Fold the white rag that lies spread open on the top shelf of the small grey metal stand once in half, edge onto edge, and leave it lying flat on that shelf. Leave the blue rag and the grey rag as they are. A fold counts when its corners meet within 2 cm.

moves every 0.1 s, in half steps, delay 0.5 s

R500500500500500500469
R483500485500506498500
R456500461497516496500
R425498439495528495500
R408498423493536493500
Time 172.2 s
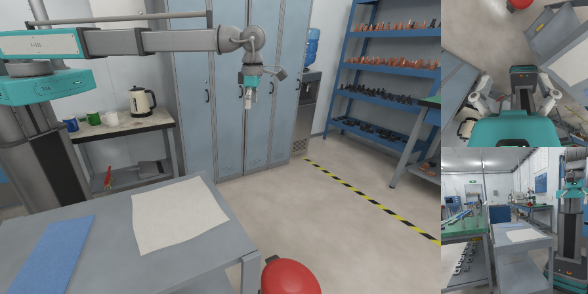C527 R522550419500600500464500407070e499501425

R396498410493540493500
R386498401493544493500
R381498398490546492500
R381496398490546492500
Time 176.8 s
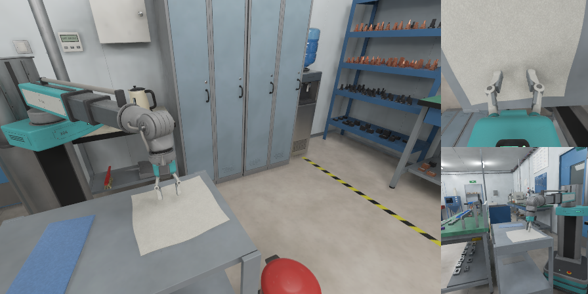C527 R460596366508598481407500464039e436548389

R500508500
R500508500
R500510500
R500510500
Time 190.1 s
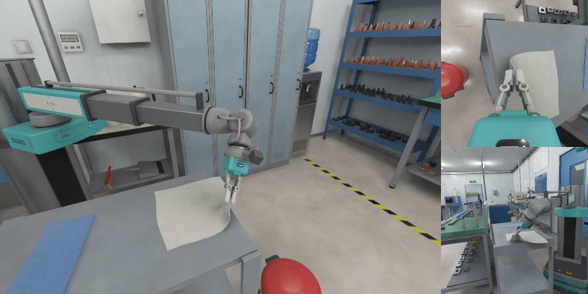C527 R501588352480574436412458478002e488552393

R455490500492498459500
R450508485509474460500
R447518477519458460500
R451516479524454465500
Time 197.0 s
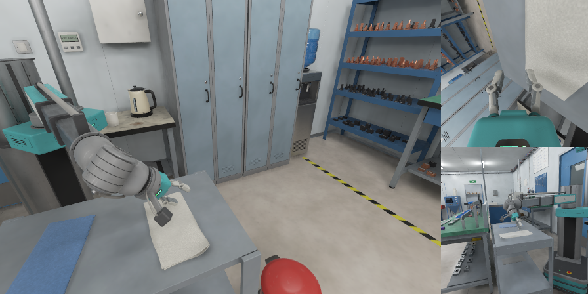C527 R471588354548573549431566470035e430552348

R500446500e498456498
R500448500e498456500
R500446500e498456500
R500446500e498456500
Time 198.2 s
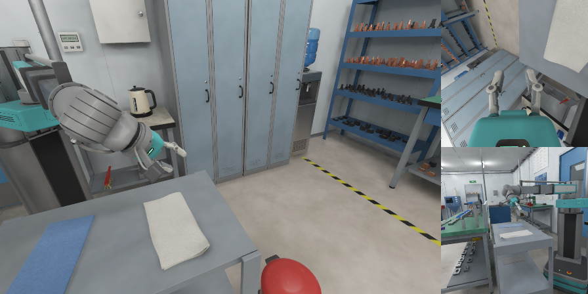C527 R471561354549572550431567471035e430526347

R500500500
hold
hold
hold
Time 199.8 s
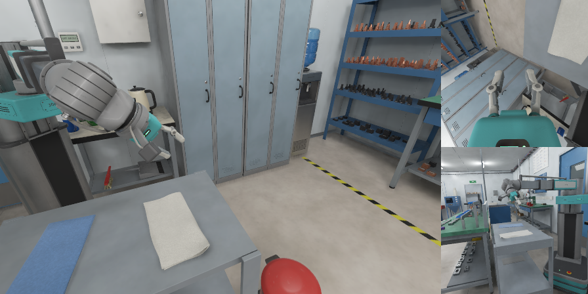C527 R471553354548573549431566470035e431517348

done
